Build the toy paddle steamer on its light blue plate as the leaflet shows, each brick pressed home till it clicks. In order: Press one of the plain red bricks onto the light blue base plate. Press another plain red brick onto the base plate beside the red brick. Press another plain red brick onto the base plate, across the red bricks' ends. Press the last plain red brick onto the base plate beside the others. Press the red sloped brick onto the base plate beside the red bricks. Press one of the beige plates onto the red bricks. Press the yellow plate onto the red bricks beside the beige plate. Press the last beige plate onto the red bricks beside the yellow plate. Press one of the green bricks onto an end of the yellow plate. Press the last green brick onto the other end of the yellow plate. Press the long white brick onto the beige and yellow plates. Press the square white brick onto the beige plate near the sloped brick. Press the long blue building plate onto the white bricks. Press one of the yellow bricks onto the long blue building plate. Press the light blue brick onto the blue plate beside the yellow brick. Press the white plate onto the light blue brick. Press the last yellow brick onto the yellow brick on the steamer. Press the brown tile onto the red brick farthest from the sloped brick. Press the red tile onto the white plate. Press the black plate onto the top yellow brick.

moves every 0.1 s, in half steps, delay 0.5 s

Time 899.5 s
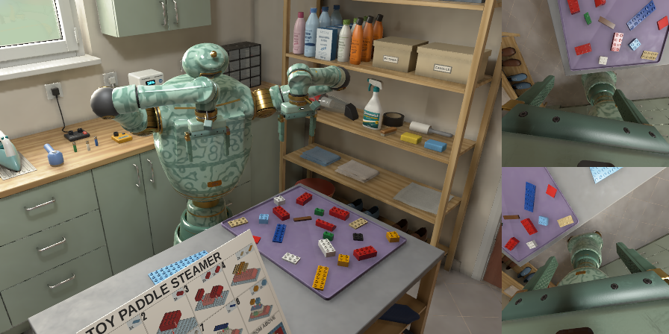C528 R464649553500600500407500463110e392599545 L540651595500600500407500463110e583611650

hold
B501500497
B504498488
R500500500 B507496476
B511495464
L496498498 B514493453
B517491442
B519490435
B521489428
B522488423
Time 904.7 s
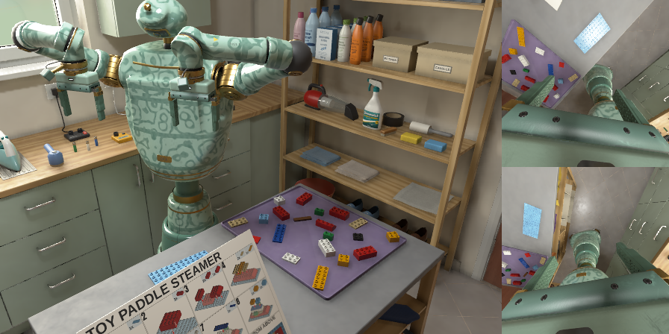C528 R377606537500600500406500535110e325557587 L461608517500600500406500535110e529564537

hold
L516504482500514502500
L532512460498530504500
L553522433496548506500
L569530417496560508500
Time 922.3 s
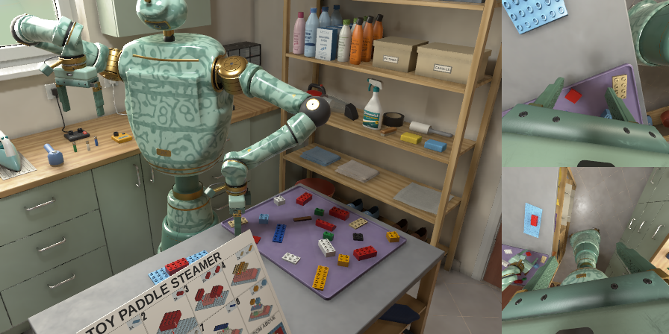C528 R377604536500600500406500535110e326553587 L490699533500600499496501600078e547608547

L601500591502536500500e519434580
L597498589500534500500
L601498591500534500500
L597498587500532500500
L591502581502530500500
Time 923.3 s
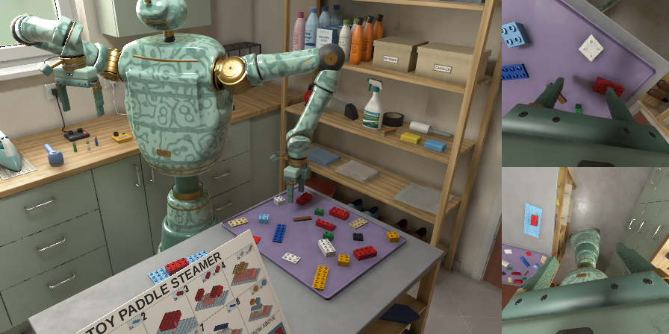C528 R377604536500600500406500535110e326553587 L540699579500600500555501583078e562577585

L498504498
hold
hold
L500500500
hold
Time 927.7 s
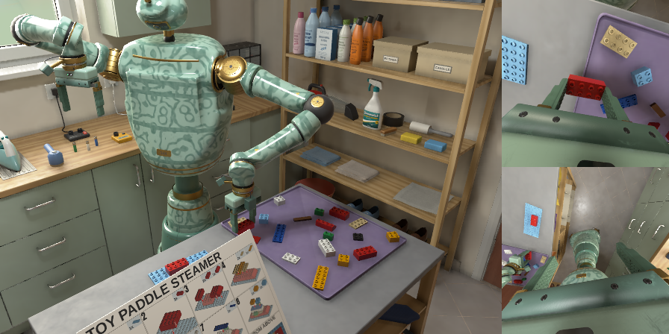C528 R377604536500600500406500535110e326553587 L488699523500600501576499565063e546611548

L411498405498506500500
L421504417498506500500
L433514437498506502500
L456526462
L478538486
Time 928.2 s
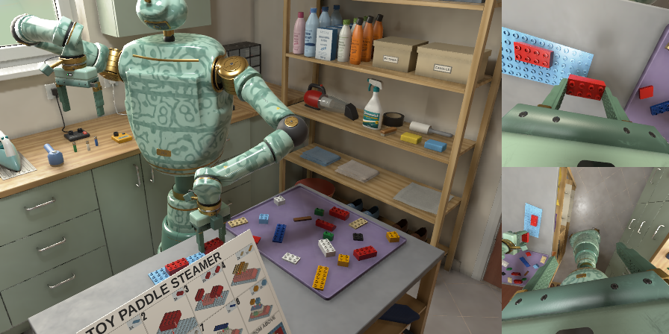C528 R377604536500600500406500535110e326553587 L467699501500600501580499560063e529618534

L496538502
L502524506
hold
L502502500
hold
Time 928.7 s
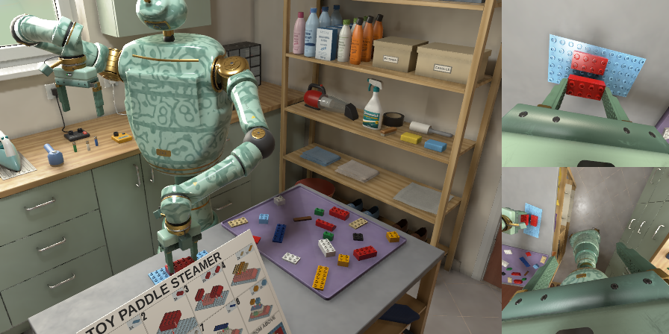C528 R377604536500600500406500535110e326553587 L449704484500600501582500557063e503625525

hold
hold
L500502506500500498500
L498504508
hold
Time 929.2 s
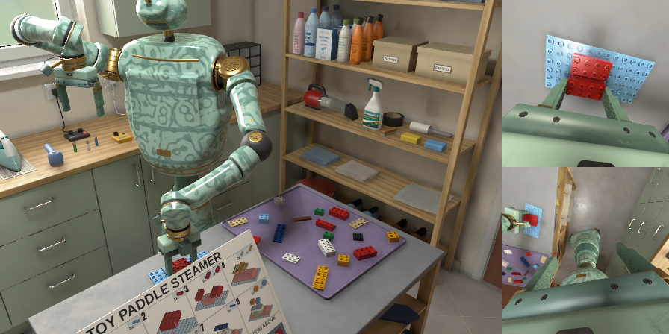C528 R377604536500600500406500535110e326553587 L449707484500600500582500557063e502626525

hold
hold
hold
L500500502
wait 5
L498500500
L498502502
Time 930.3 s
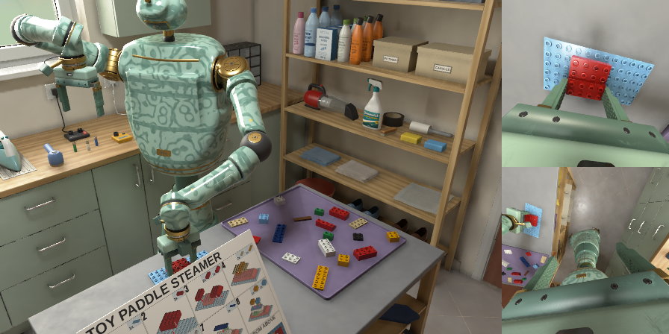C528 R377604536500600500406500535110e326553587 L449708485501600500582500557063e502627526

L500504502
L500508502
L500512500
L500516500
L502520500
L502526500
L502530500
hold
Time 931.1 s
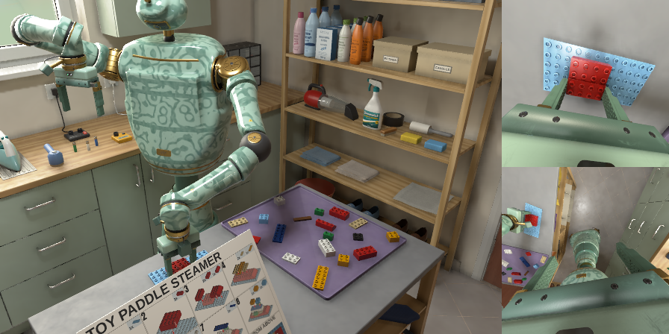C528 R377604537500600500406500535110e326553587 L449708485501600500582500557063e501627526

hold
hold
L502512500
L502502502500500500510
L502500502500502500507
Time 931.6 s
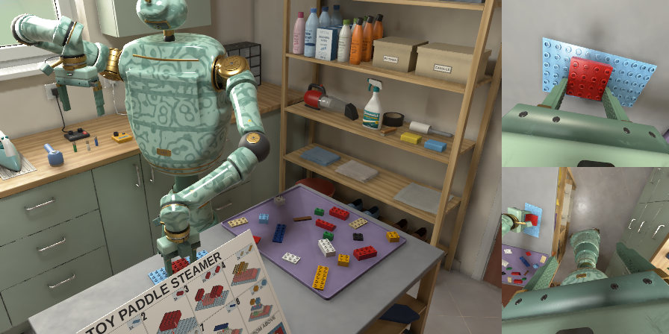C528 R377604537500600500406500535110e326553587 L448709485500600500582500557063e501628526

hold
hold
hold
hold
hold
hold
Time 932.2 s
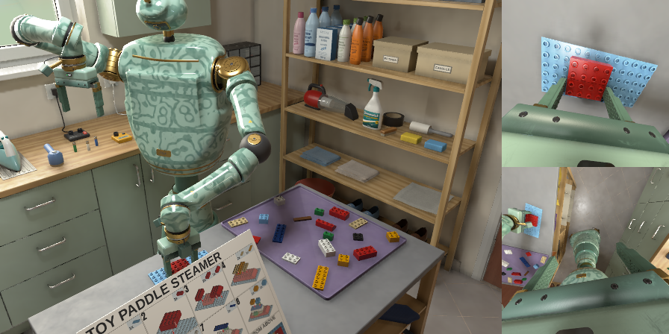C528 R377604536500600500406500535110e326553587 L449709485501600500583499556070e501628526

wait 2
L500476500
L506454504500496500500e524470492
L538450522500484500500
L572466545500470500508
L599482559500458500500
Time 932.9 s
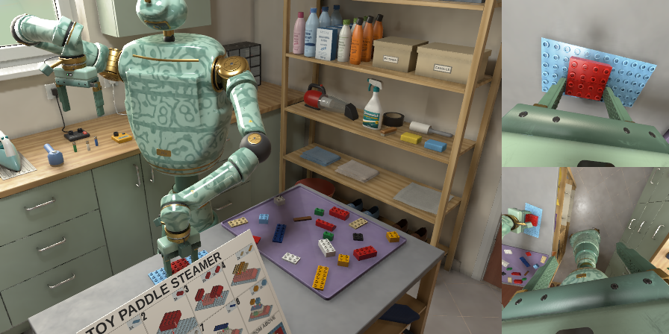C528 R377604536500600500406500535110e326553587 L449709486500600500583500556070e502628526

L609494565502454500500
L611500569502454500500
L611502569502454500500
L611502569502454500500
L611500567502454500500
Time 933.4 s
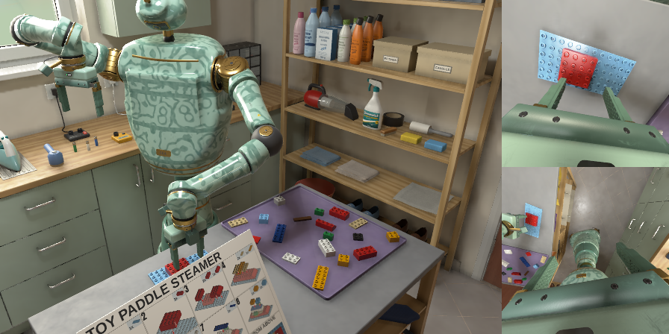C528 R377604536500600500406500535110e326553587 L458700491500600499574501568078e519620529

L611500567502454500500
L609500567502454500500
L609500567502454500500
L611498567502454500500
L609498567500454500500
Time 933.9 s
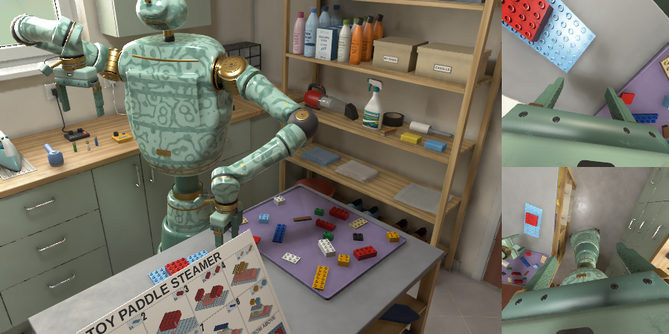C528 R377604536500600500406500535110e326553587 L487699509500600499540501592078e544612545

L609500567500454500500
L609500565500456500500
L611498565502456500500e517448560
L609498567502454500500e511452552
L609498567500454500500e507456548
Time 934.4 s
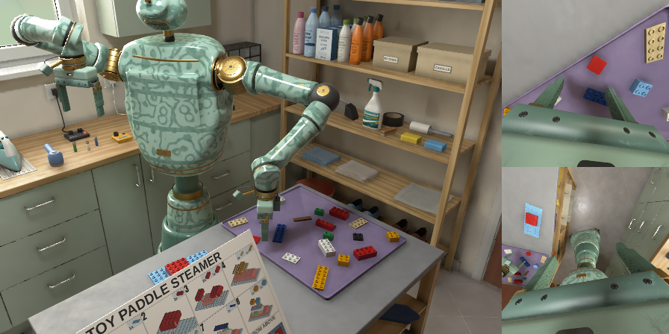C528 R377604536500600500406500535110e326553587 L512699524500600500503500600078e556599560

L609498569500456498500
L607498565500456500500
L607500565500458500500
L597502557500464500500
L576508545500470498500
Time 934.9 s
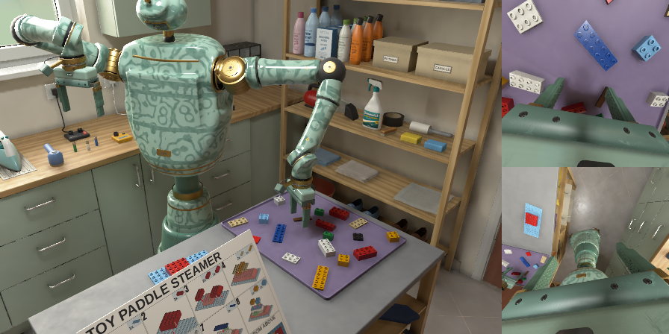C528 R377604536500600500406500535110e326553587 L540699541500600500462500593078e561584575

L550516529500476500500
L526516516500486500500
L508514504
L500508500
L498504500
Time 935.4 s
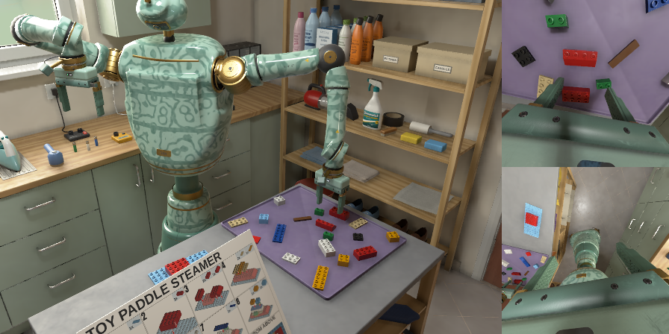C528 R377604536500600500406500535110e326553587 L570699559500600500428500569078e562577584

hold
hold
L500500500
hold
hold
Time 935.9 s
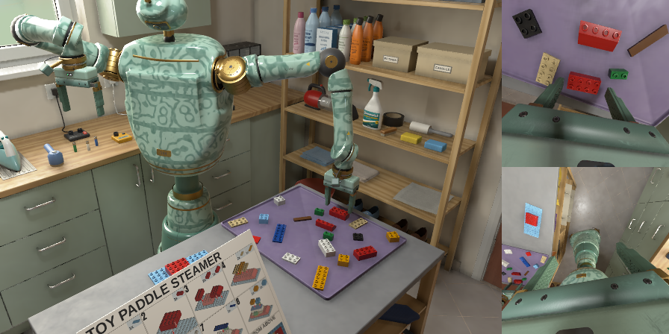C528 R377604536500600500406500535110e326553587 L575702562500600500422500563078e563580584

hold
L504510502
L506518500
L506524498
L504522500
L500516500
hold
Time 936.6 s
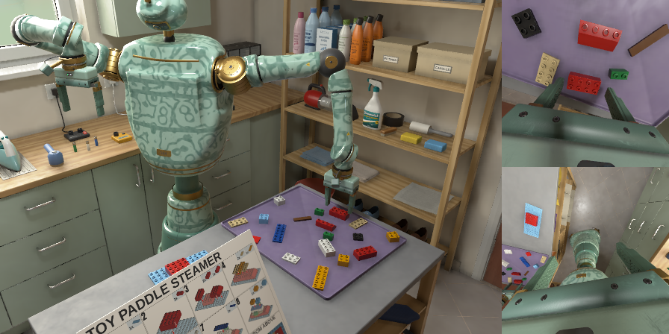C528 R377604536500600500406500535110e326553587 L575703562500600500422500563078e563580584

L500502502
hold
hold
hold
L500500500500500500475
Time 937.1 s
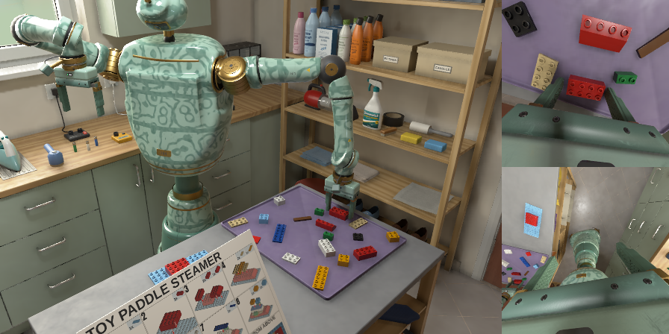C528 R377604536500600500406500535110e326553587 L575708562500600500422500563078e563585582

hold
hold
hold
L500498500
L500494500
L500482502
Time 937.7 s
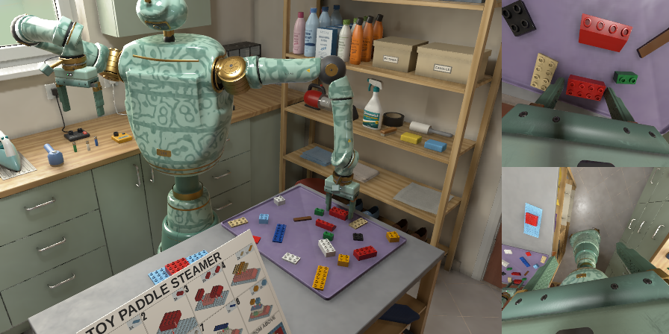C528 R377604536500600500406500535110e326553587 L576708562500600500422500563063e563585581

L500466502
L482456492500502500500
L450454475
L418466457500504500500e492470480
L397484443502506500500
L389496435500506502500
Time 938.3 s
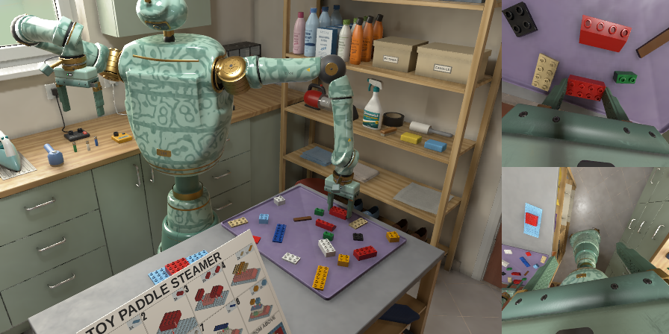C528 R377604536500600500406500535110e326553587 L576707562500600500422500563063e563584582

L387500435500506502500
L387500437500506502500
L387500437500506500500
L387500435500506500500
L387500435500506500500
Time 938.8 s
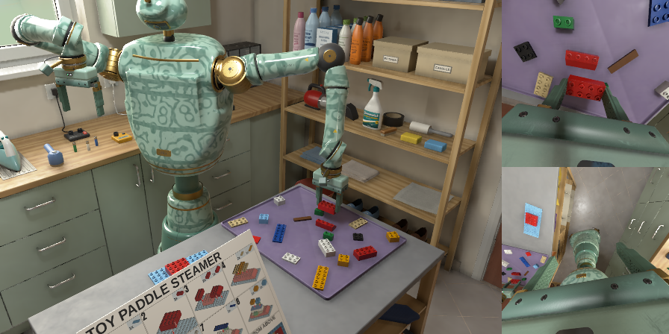C528 R377604536500600500406500535110e326553587 L561698554501600500425500566063e561576580

L387500437500506502500
L385498435498506502500
L387498437500506500500
L389498437500506500500
L389498439500506500500
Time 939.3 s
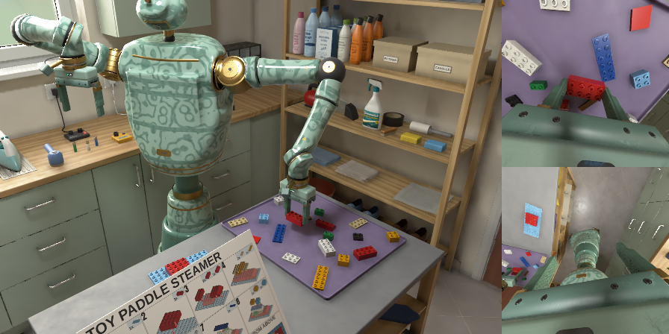C528 R377604536500600500406500535110e326553587 L532698537500600500429500570063e560586570

L389500439498506500500e435560429
L387498437498506500500
L389498437500506500500
L389498437500506500500
L387498437498508500500
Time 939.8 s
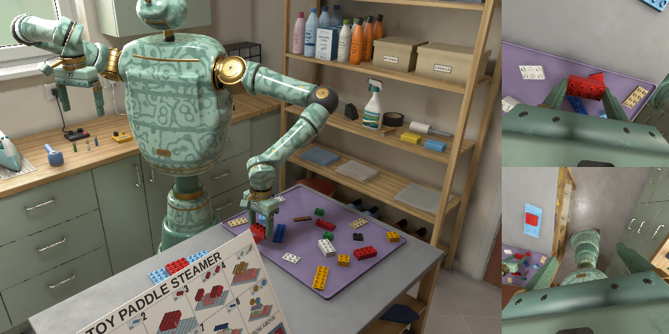C528 R377604536500600500406500535110e326553587 L503698520500600500433500574063e553605555

L387498437498508500500
L389498439498506500500
L389498439498506502500
L393500439498506502500
L405506447498506500500
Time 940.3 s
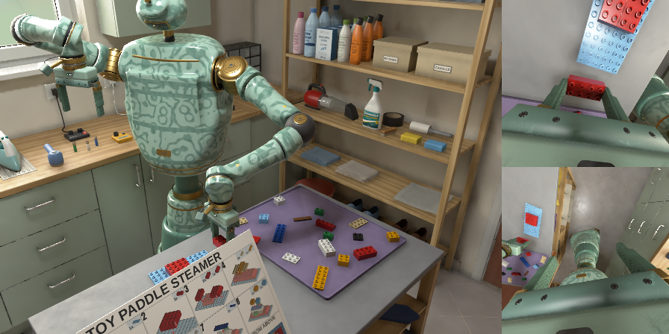C528 R377604536500600500406500535110e326553587 L474698504500600501436500577063e532619537

L428516461498504500500
L456528476
L488540492
L506538500
L508522502
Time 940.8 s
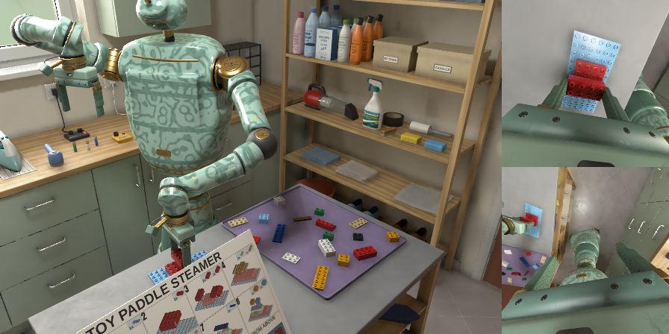C528 R377604536500600500406500535110e326553587 L445698487500600501441500581063e503625525

L504508502
L502502502500502500500
hold
hold
hold
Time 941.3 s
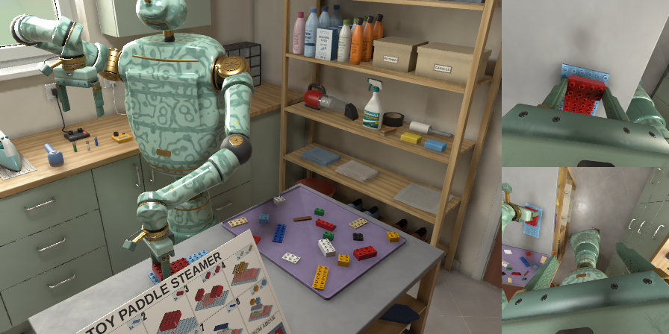C528 R377604536500600500406500535110e326553587 L435706481500600500443500582063e488629525

L504502502
L508504502
hold
hold
hold
hold
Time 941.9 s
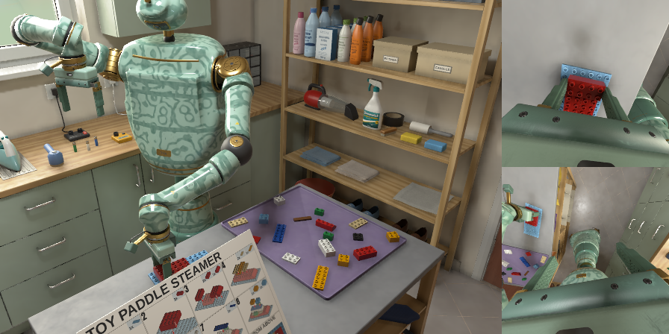C528 R377604536500600500406500535110e326553587 L435707481500600500443500582063e488629525

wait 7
L500500502
hold
hold
hold
L500502502500498500500
L500506502
L500510502
L500514500
L500518500
L500522500
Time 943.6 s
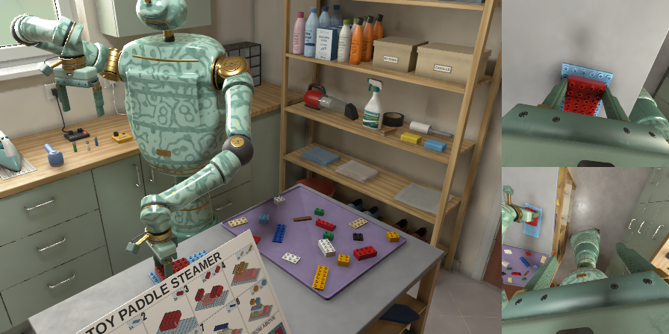C528 R377604536500600500406500535110e326553587 L436708482500600500443500582063e489630525

L502528502
L502532502
hold
L502524502
hold
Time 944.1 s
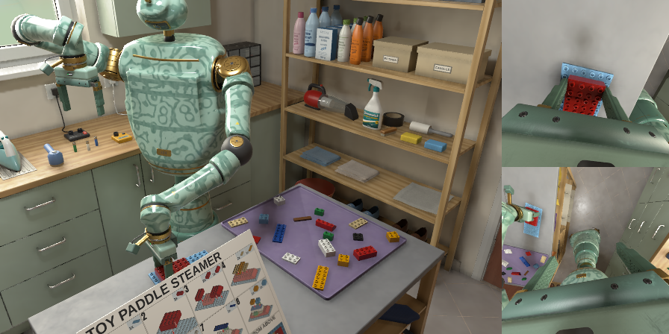C528 R377604537500600500406500535110e326553587 L436708482500600499443501582063e488630525

hold
L502512502
L502502502500500498510
L502500502500500498507
hold
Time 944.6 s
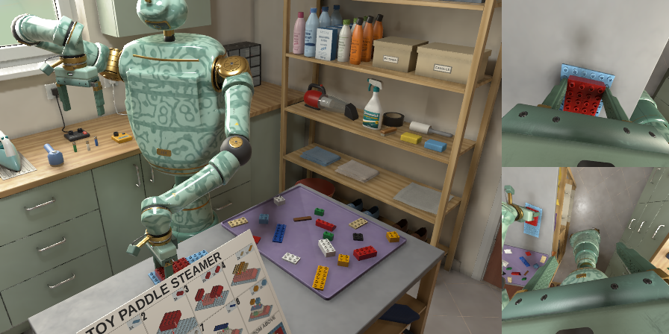C528 R377604537500600500406500535110e326553587 L436709482500600499443500582063e487631526

hold
hold
hold
hold
hold
L500474502
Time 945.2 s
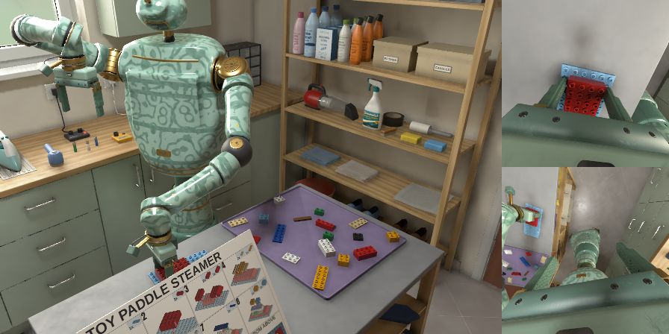C528 R377604536500600500406500535110e326553587 L436710482501600499443501582070e488631526

L508452502500498502500
L546450508500488502500e566470491
L588464515502478500508
L614480519502472500500
L624492521502470500500
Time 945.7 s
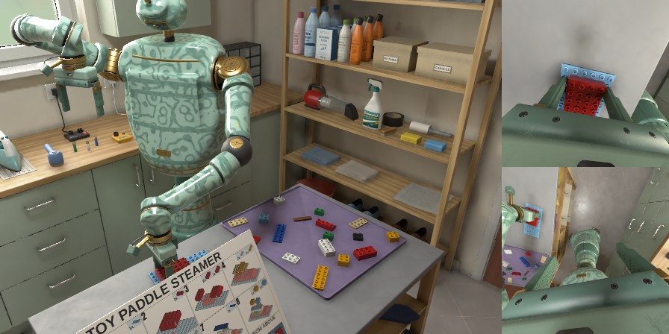C528 R377604536500600500406500535110e326553587 L436709482501600499443501582070e488631526

L628500523502468500500
L630500523500468500500
L628500523500468500500
L632500523502468500500
L628500523502468500500
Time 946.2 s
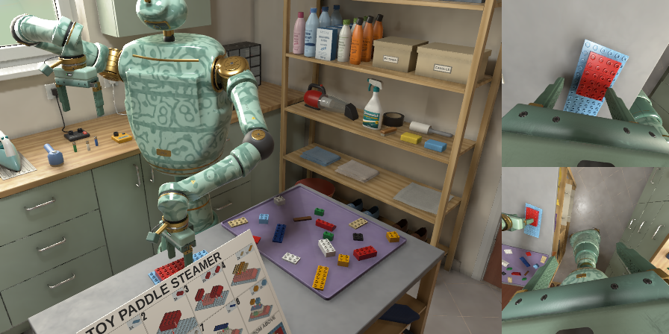C528 R377604536500600500406500535110e326553587 L451700484500600499432501574078e507624526

L628498521502468500500
L626498523500468500500
L628498523500468500500
L628498523500468500500
L628498521500468500500
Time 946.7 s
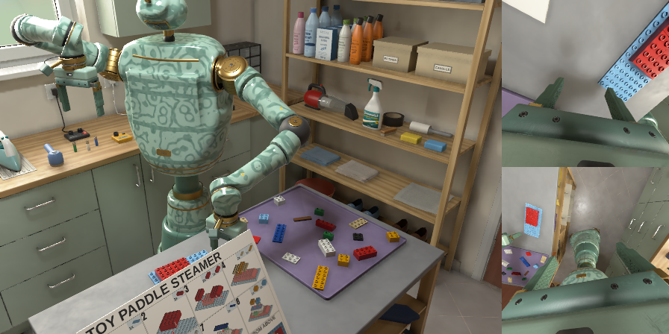C528 R377604536500600500406500535110e326553587 L485699490500600499414500551078e533618537

L626500521500468500500
L628498523502468500500
L628498523502470500500
L628498523500470498500
L626498523500468498500
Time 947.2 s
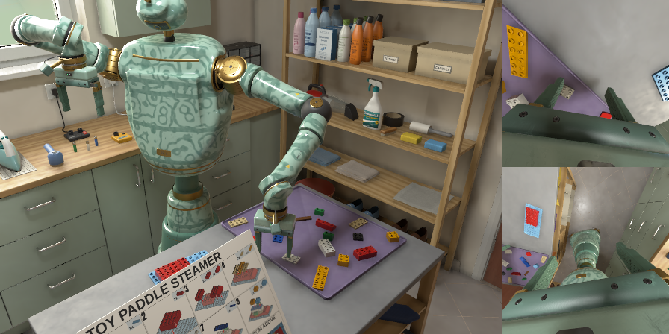C528 R377604536500600500406500535110e326553587 L518699496500600500403500524078e549608550

L626498523500468500500
L622500521500472500500
L616502521498474500500
L590510517498478498500
L560516511500484498500
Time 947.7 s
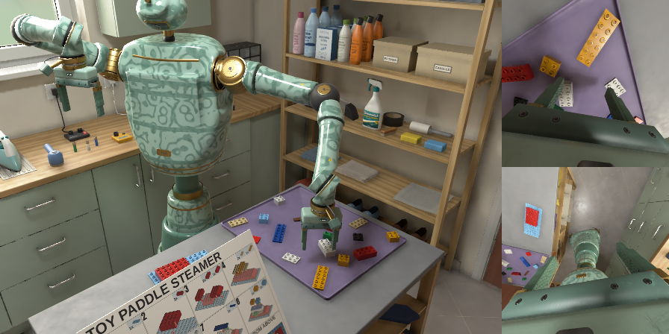C528 R377604536500600500406500535110e326553587 L552699501500600500400500496078e555601559

L530518506500490498500
L510514502
L500510502
hold
L500502500
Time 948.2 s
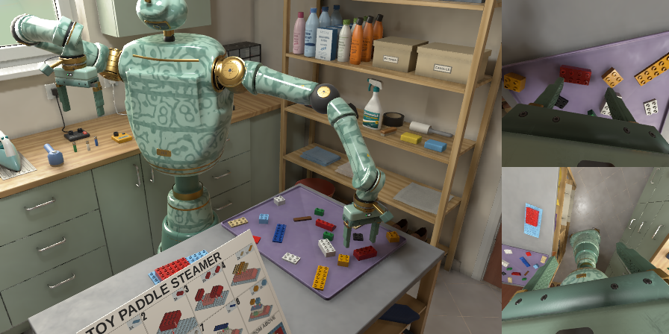C528 R377604536500600500406500535110e326553587 L582699506499600500404499471078e555603559

hold
hold
hold
L500508500500502500500
L500520498
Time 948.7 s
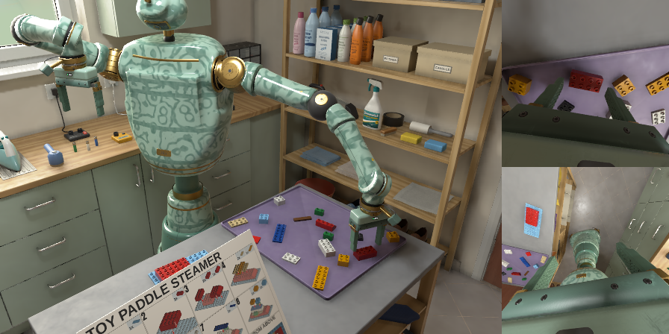C528 R377604536500600500406500535110e326553587 L586702507500600500406500467078e554607557

L500526498
L500524500
L500516500
L500508500500500500500
hold
hold
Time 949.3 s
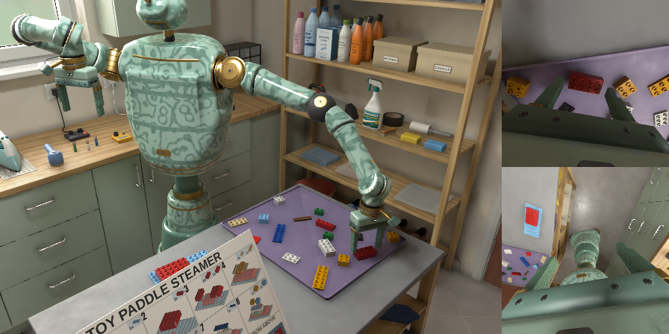C528 R377604536500600500406500535110e326553587 L586705507500600500405500468078e552609557

hold
L500500500500500500475
hold
hold
L500500502
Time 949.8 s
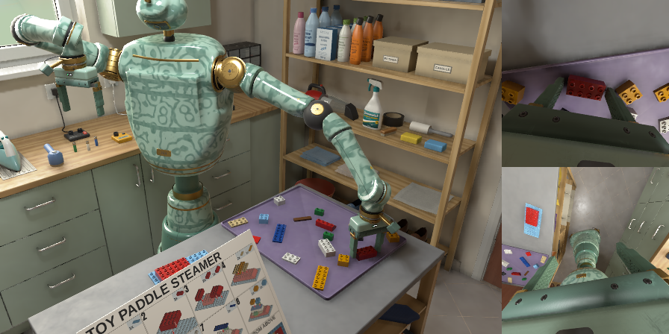C528 R377604536500600500406500535110e326553587 L586708506500600500405500468078e550614555

L500498502
L500494502
L500482500
L500464500
L478452498500506500500
L440452497500518500500
L402464493500530500500
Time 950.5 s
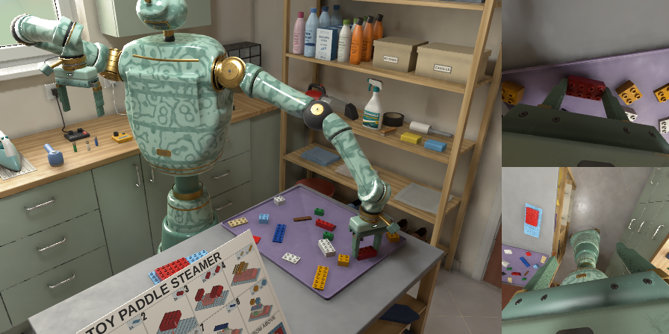C528 R377604536500600500406500535110e326553587 L586708507500600500405500468063e551613555

L378482491502536502500
L368496491502538502500
L364500491502538502500
L368500489500538502500
L366500489500538502500
